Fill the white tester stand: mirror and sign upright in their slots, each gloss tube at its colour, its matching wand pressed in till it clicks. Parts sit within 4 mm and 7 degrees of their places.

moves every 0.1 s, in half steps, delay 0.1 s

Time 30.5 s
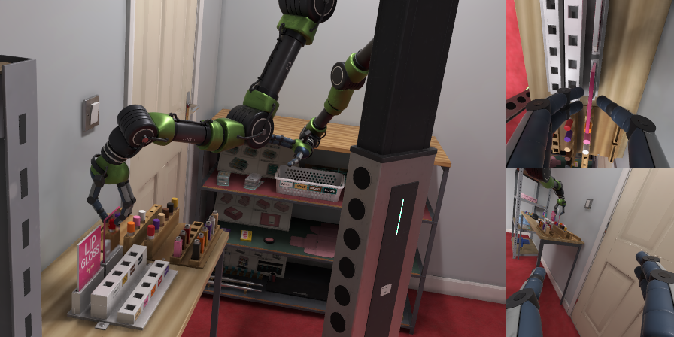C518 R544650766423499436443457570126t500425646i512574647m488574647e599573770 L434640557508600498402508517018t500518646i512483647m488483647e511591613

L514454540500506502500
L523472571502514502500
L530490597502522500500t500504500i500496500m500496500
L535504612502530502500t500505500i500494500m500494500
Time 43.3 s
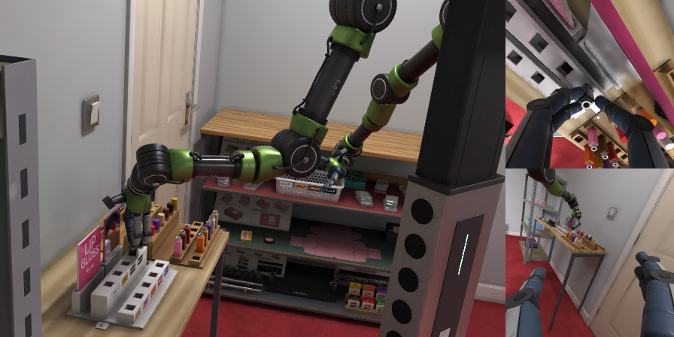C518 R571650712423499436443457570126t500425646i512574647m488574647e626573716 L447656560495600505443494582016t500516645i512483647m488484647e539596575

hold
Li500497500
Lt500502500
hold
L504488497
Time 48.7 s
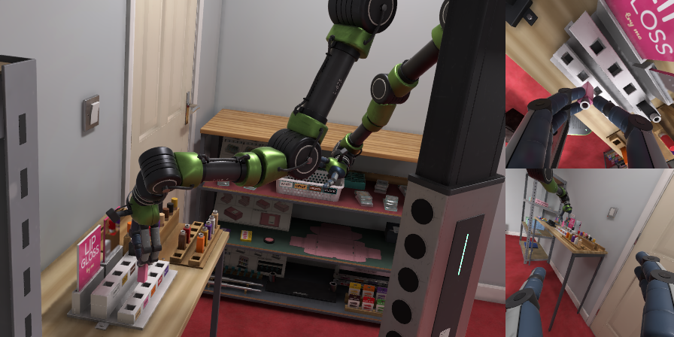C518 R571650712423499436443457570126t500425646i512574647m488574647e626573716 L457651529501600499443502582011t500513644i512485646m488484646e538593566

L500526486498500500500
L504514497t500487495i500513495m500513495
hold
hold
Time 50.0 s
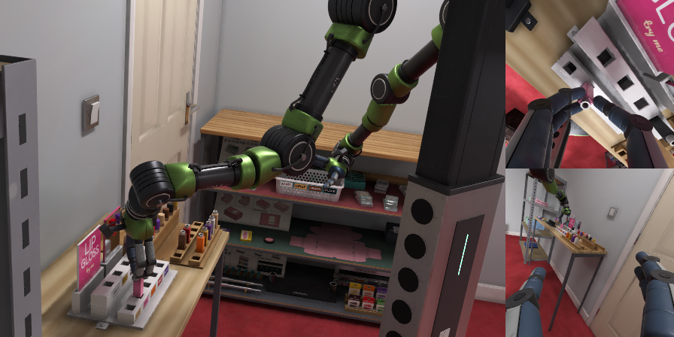C518 R571650712423499436443457570126t500425646i512574647m488574647e626573716 L455658526504600499443503582011t500513644i512486646m488485646e533591562

L504512499
L502512500
L502512500
L502510500
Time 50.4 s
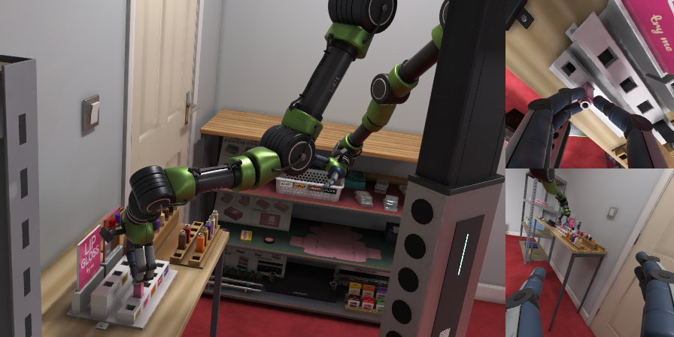C518 R571650712423499436443457570126t500425646i512574647m488574647e626573716 L456660526504600499443503582011t500513644i512486646m488485646e533591562

L502510500
L504512499
L504512499
hold
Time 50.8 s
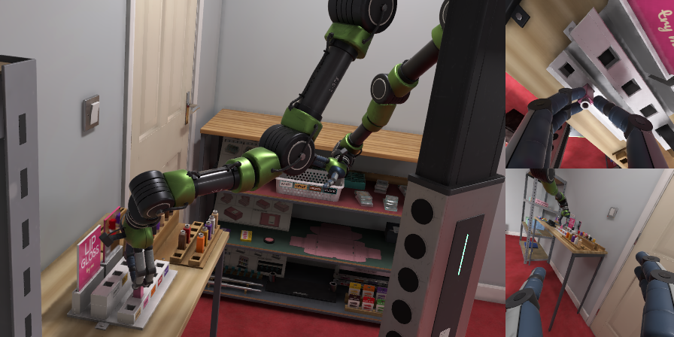C518 R571650712423499436443457570126t500425646i512574647m488574647e626573716 L456663526504600499443503582011t500513644i512486646m488485646e533590562

L502502500
hold
hold
Lt500493498i500507498m500507498
Lt500499500i500501500m500501500
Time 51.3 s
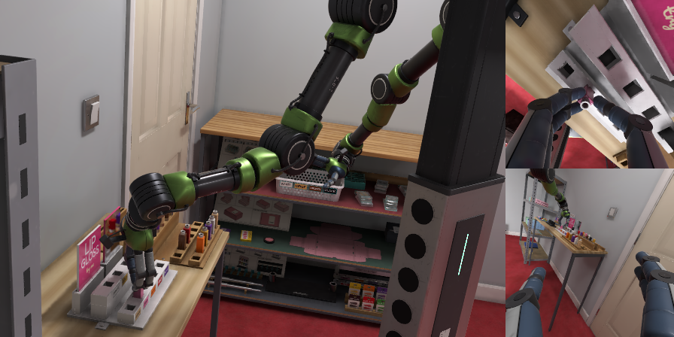C518 R571650712423499436443457570126t500425646i512574647m488574647e626573716 L456664526504600499443503582011t500513644i512486646m488485646e532590562

Lt500501500i500499500m500499500
Lt500503500i500497500m500497500
Lt500504500i500496500m500496500
Lt500507500i500494500m500494500
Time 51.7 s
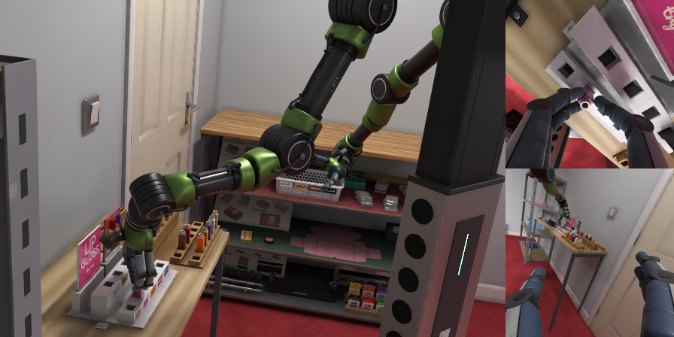C518 R571650712423499436443457570126t500425646i512574647m488574647e626573716 L456664526504600499443503582016t500516645i512483646m488483646e532590562

Lt500507500i500494500m500494500
Li500496500m500497500
hold
hold
L502488500
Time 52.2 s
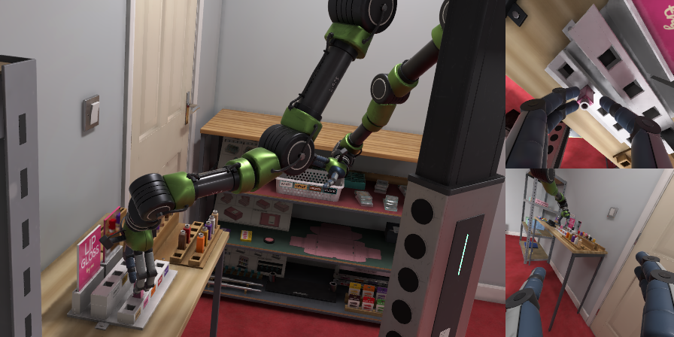C518 R571650712423499436443457570126t500425646i512574647m488574647e626573716 L456664526504600499443503582029t500523645i512477647m488477646e533590562

L502466500
L508446511
L517436532
L529442560
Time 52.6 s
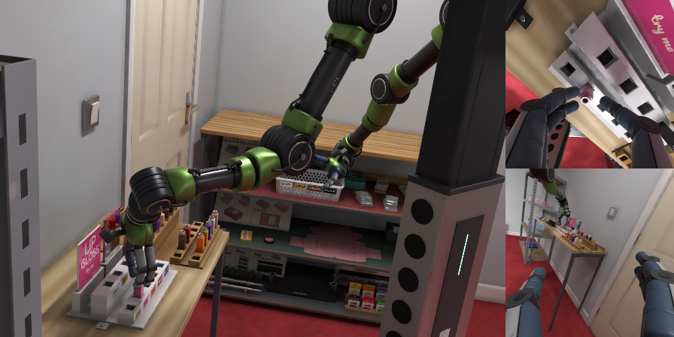C518 R571650712423499436443457570126t500425646i512574647m488574647e626573716 L456659527504600499443503582029t500523645i512477647m488477646e534591563

L539460587
L546478604502500502500
L549490612
L551494614502500502500
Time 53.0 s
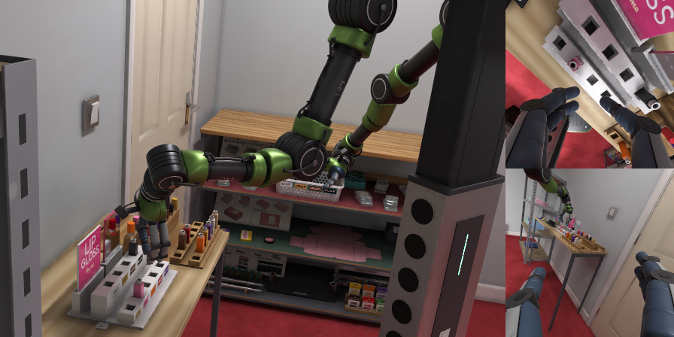C518 R571650712423499436443457570126t500425646i512574647m488574647e626573716 L461651541503600499443503582029t500523645i512477647m488477646e543597572

L551496614500500502500
L551498614
L549498612502500502500
L551498612502500502500
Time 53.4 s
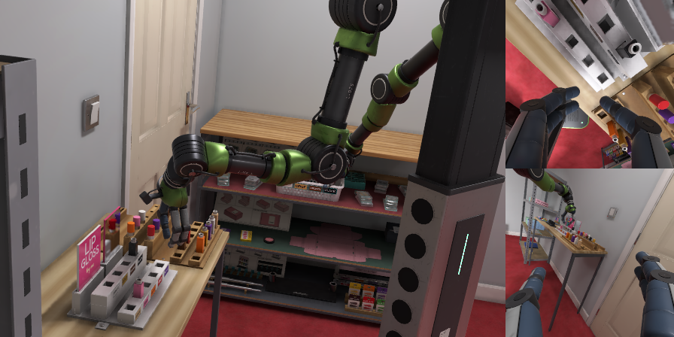C518 R571650712423499436443457570126t500425646i512574647m488574647e626573716 L470651561502600499443502582029t500523645i512477647m488477646e558601583

L551496612503500504500
L549502610
L545510603
L537520584
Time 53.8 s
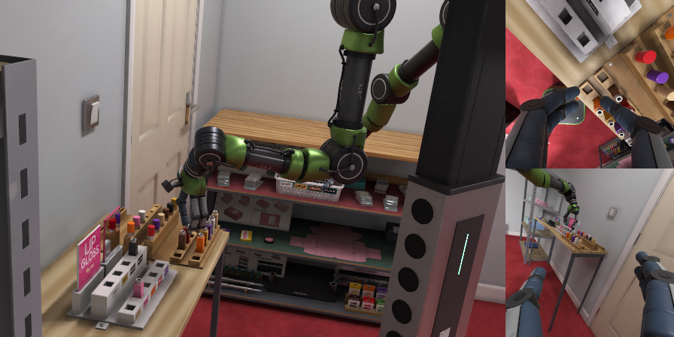C518 R571650712423499436443457570126t500425646i512574647m488574647e626573716 L479650582500600499443501582029t500523645i512477647m488477646e572601589

L524532553
L512534525
L505526507
L502512500
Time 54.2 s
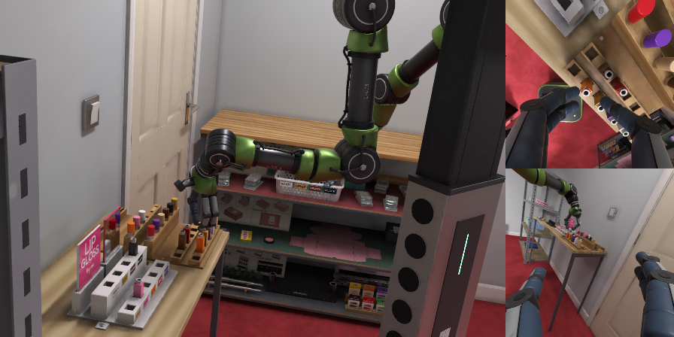C518 R571650713423498436443457570126t500425646i512574647m488574647e626573716 L484655594500600499443501582029t500523645i512477647m488477646e579601589

hold
hold
hold
hold
hold
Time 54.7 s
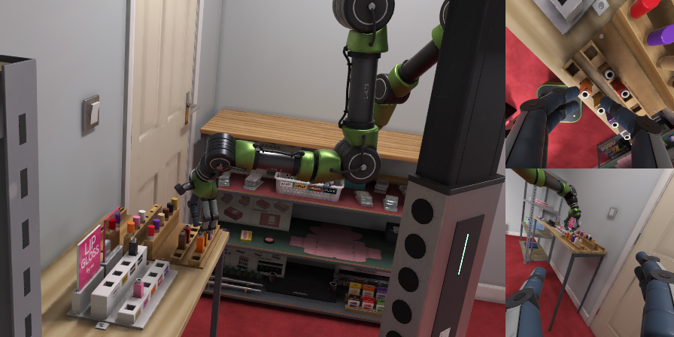C518 R571650712423498436443457570126t500425646i512574647m488574647e626573716 L484657594500600500443500582029t500523645i512477647m488477646e580601589

L500500498
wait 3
L502512498
L502526498t500498500i500502500m500502500
L502536498i500503499
L502534498i500502500
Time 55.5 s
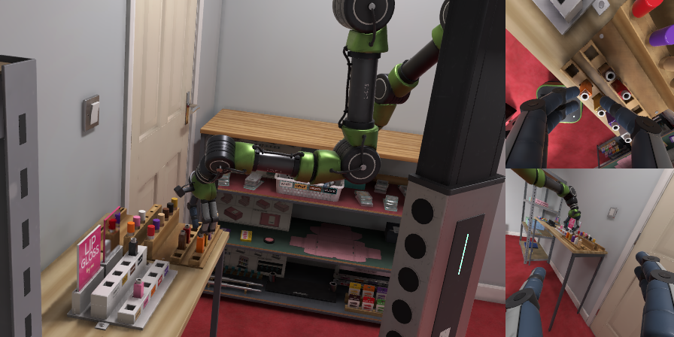C518 R571650712423498436443457570126t500425646i512574647m488574647e626573716 L484659594500600500443500582028t500523645i512477647m488477646e580601589

L502522498t500497499i500503499m500503499
Lt500501500i500499500m500499500
L502502500t500497500i500502500m500502500
Lt500499501
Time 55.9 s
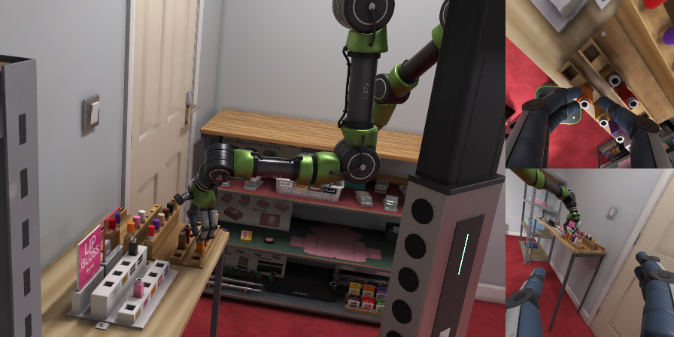C518 R571650712423499436443457570126t500425646i512574647m488574647e626573716 L484664593500600500443500582023t500521644i512480646m488480646e579601589

Lt500497501i500504501m500504501
Lt500496500i500504500m500504500
Lt500495500i500504500m500504500
Lt500495500i500505500m500505500
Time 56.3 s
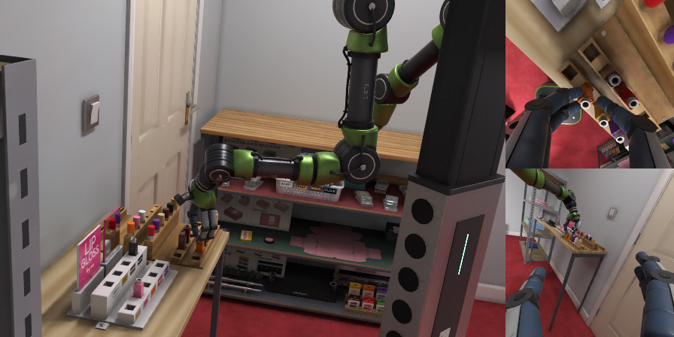C518 R571650712423498436443457570126t500425646i512574647m488574647e626573716 L484664594500600500443500582019t500518645i512483647m488482647e579601589

Lt500498500i500505500m500505500
Lt500498499i500502499m500502499
Lt500491496i500506497m500506497
Lt500485493i500509495m500509495
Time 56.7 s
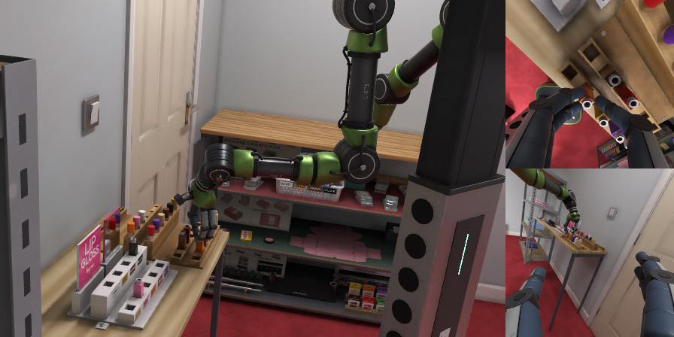C518 R571650712423498436443457570126t500425646i512574647m488574647e626573716 L484664594500600500443500582014t500516646i512485647m488485647e579601589

Lt500484493i500511496m500511496
L502496498i500511496m500511496
L502478498t500487495i500512496
L499458494m500512496
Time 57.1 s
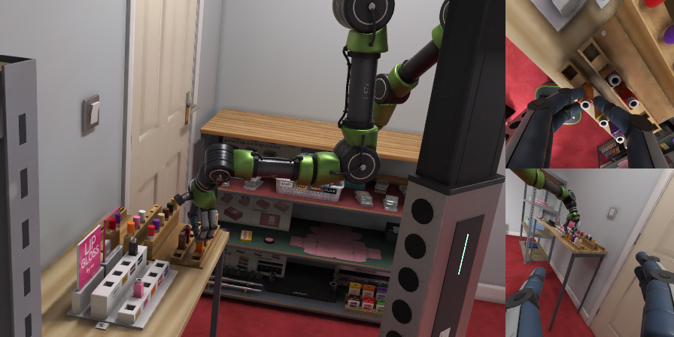C518 R571650712423499436443457570126t500425646i512574647m488574647e626573716 L484664594500600500443500582011t500513644i512485646m488485646e579601589

L490448475
L478452449
L464464422
L453474402
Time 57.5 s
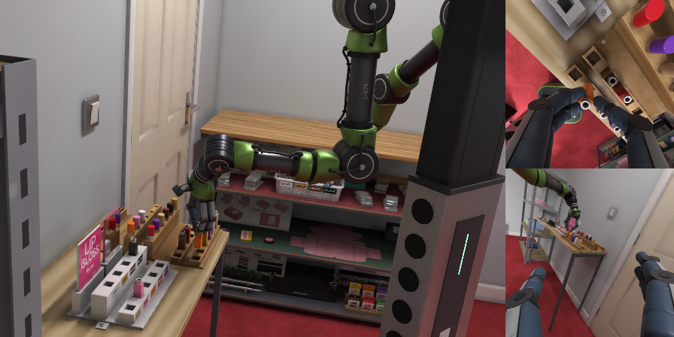C518 R571650713423498436443457570126t500425646i512574647m488574647e626573716 L482656590500600500443500582011t500514644i512485646m488485646e578601589

L450482392
L449486388498500498500
L451486388
L451486388496500499500
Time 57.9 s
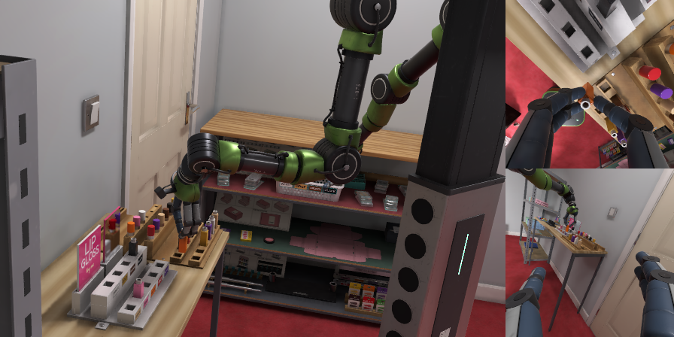C518 R571650712423499436443457570126t500425646i512574647m488574647e626573716 L473652572500600500443500582011t500514644i512485646m488485646e564601586

L451486388
L451488390
L455496397498500498500
L458508409
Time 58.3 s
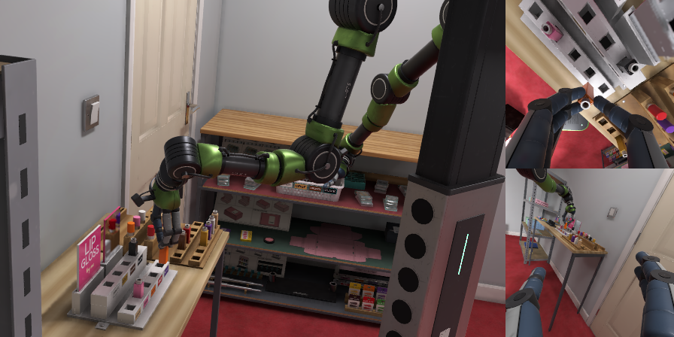C518 R571650712423499436443457570126t500425646i512574647m488574647e626573716 L464650551501600499443501582011t500514644i512485646m488485646e550599578

L473522437
L487532464
L498526486
L501514496
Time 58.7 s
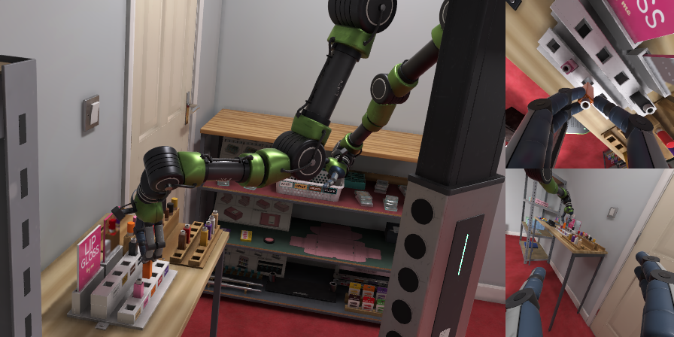C518 R571650712423499436443457570126t500425646i512574647m488574647e626573716 L458654539502600499443502582011t500514644i512485646m488485646e541595570

hold
hold
hold
L502500502
L503502504500502502500
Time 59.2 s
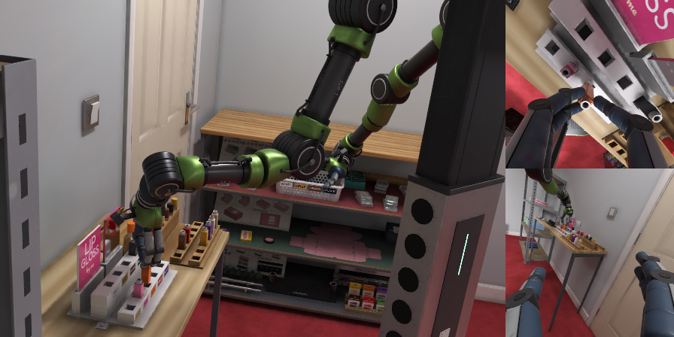C518 R571650712423499436443457570126t500425646i512574647m488574647e626573716 L458656538502600498443503582011t500514644i512485646m488485646e540595570

L503504504
L504508501
L504510499500500502500
L504512499
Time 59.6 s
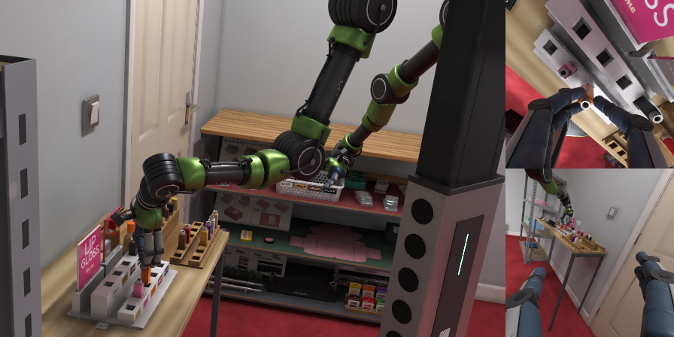C518 R571650712423499436443457570126t500425646i512574647m488574647e626573716 L458657539501600498444502583011t500514644i512485646m488485646e540595570

L502512500
L502512500
L502512500
L502512500
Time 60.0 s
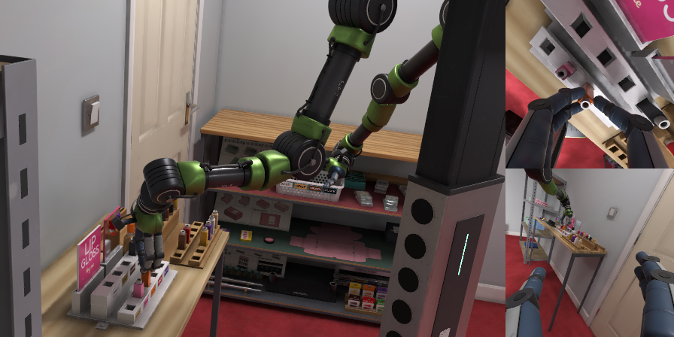C518 R571650712423499436443457570126t500425646i512574647m488574647e626573716 L458660539500600498444502583011t500514644i512485646m488485646e541595570

L502512500
L504510499
L504510499
L502512500
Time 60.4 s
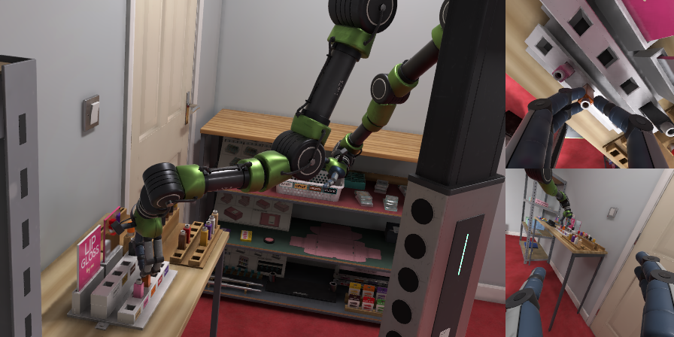C518 R571650712423499436443457570126t500425646i512574647m488574647e626573716 L458662539500600498444502583011t500514644i512485646m488485646e540595570

L502510500
hold
hold
Lt500490496i500510496m500510496
Lt500496499i500504499m500504499
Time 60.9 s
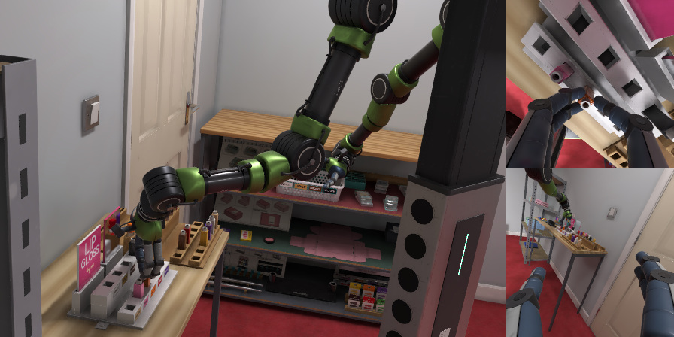C518 R571650712423499436443457570126t500425646i512574647m488574647e626573716 L458664539500600498444502583011t500514644i512485646m488485646e540595570

Lt500501500i500499500m500499500
Lt500502500i500498500m500498500
Lt500503500i500497500m500497500
Lt500504500i500496500m500496500
Lt500507500i500494500m500494500
hold
Lt500504501
